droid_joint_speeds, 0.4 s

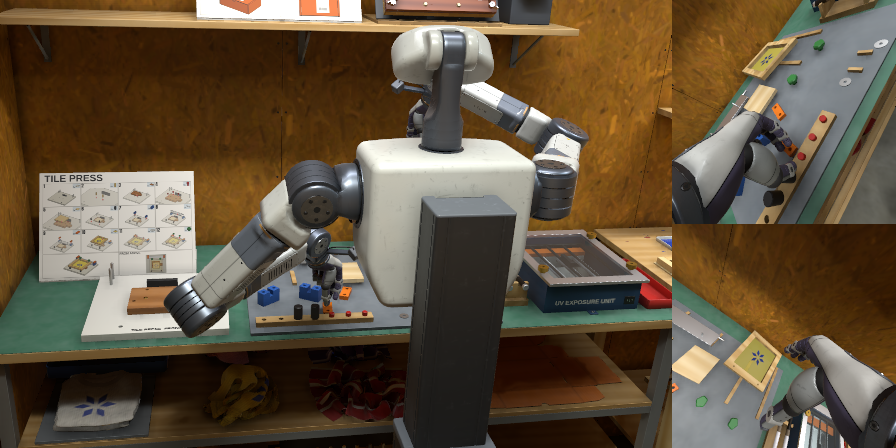R joints 91 33 -67 97 -119 94 -124, 612 -125 405, 0 0 -100, 100 0 0, 96, tips 15 -12 123, 21 106 124, 4 106 125, -13 107 122, -28 104 102. L joints 12 42 -41 128 24 -71 27, 413 127 75, 0 0 -100, -87 49 0, 22, tips 15 -28 124, 23 -66 125, 6 -65 125, -10 -40 66, -22 -39 59. Torso joints 820. Base. Camera -1131 400 869, 92 -17 -36, -17 -99 4

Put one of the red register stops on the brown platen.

[0.00, 0.00, 0.00, 0.00, 0.00, 0.00, 0.00, 0.00, 0.000, 0.000, 0.000, 0.000, 0.000, 0.000, 0.000, 0.000, 0.000, 0.000, 0.000, 0.000, 0.000, 0.000, 0.000, -0.01, -0.03, -0.03, -0.02, -0.04, 0.02, 0.00, 0.77, 0.000, 0.000, 0.000, 0.000, 0.000, 0.000, 0.000, 0.000, 0.000, 0.000, 0.000, 0.000, 0.000, 0.000, 0.000, 0.000, 0.000, 0.000, 0.000]
